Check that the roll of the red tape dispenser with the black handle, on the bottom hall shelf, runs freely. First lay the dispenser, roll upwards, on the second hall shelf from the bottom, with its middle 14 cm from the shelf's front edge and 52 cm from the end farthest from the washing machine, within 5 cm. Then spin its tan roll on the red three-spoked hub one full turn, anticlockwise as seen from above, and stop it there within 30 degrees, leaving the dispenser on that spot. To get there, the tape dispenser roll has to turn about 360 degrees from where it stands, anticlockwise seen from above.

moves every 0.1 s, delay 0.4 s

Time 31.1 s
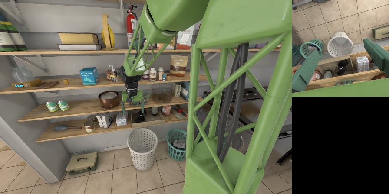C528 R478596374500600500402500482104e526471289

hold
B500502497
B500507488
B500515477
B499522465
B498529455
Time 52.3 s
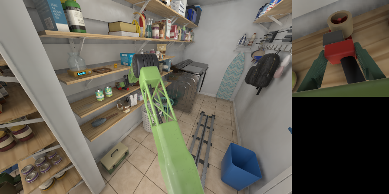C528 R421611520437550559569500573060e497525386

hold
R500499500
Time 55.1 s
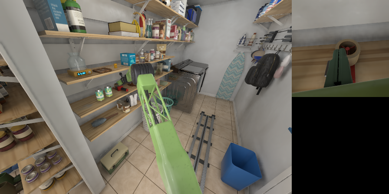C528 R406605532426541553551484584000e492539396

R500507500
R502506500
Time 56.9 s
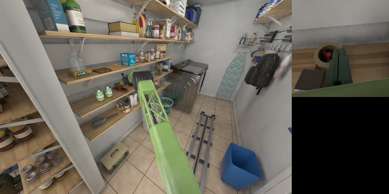C528 R409609546425540553551484584000e492553406

R483506501
R484506497
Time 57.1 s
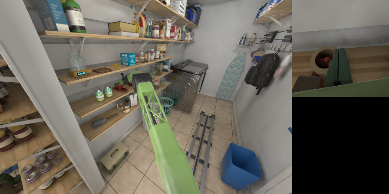C528 R407609548425540553551484584000e491557408

R486506494
R487506491
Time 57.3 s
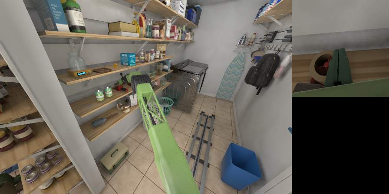C528 R404609550426540553552484584000e489560409

R489506488
R493506486
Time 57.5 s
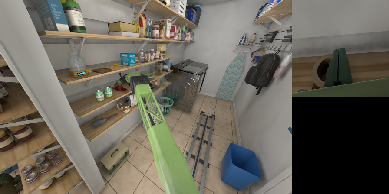C528 R400609549426540553552484584000e487561409

R496506486
R500506486
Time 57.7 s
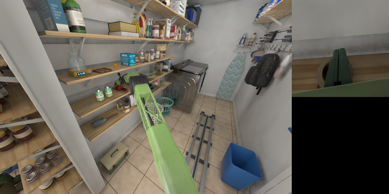C528 R398609548426540554552484584000e485561408

R503506485
R507506487
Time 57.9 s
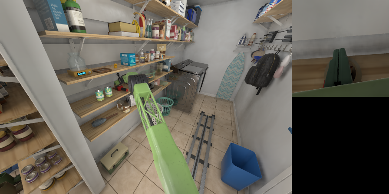C528 R396609545426540554552484584000e484559407

R510506489
R511506492
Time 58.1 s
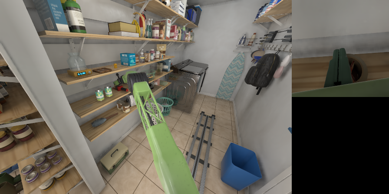C528 R395609542426540554552484584000e484555404

R510506495
R508506498
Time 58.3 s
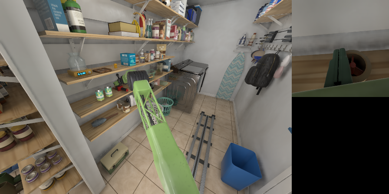C528 R396609538426540554552484584000e484551402

R506506499
R504506500
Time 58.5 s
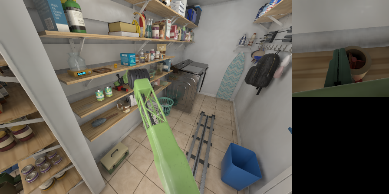C528 R398609536426540554552484584000e486548401

hold
hold
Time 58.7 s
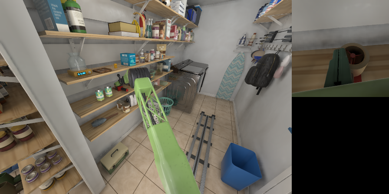C528 R400609535426540554552484584000e487546400

R500506501
R500505501
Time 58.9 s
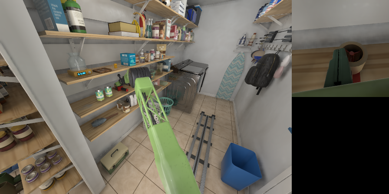C528 R401609535426540554552484584000e488545399

R500500501
R501494501
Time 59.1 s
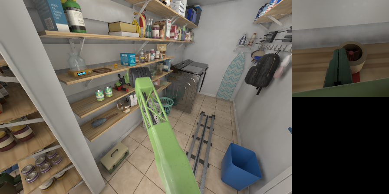C528 R402609535425540553552484584000e488545399

R504489498
R509487493
R516491489
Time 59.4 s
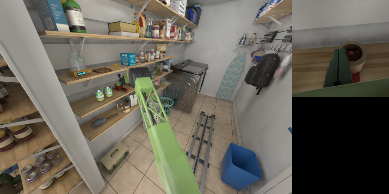C528 R402609535426540553552484584000e488545399

R522497484
R531498478
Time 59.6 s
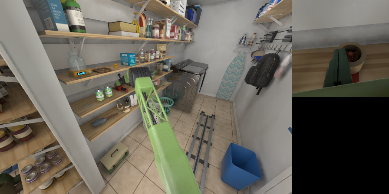C528 R402607535426541553552484584000e488545399

R539497473
R544494470499500501500
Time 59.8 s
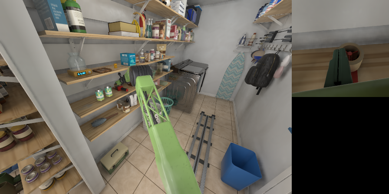C528 R404604533426540553552484584000e489542397

R545491468498500501540
R545485468497501502540
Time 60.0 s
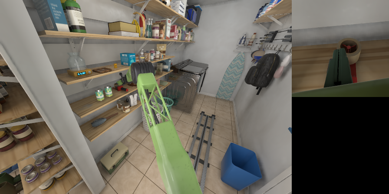C528 R410604529426540554552484584000e492537395

R543479469496502504540
R542476471495502504540
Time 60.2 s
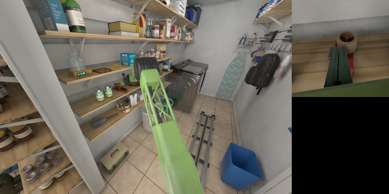C528 R419603522426540554552484584000e497530390

R539475473495502504540
R532478477495502504540
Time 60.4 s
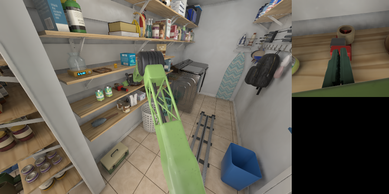C528 R429600515426540554553486584010e503522385

R525483482496502504540
R518488488497501502531
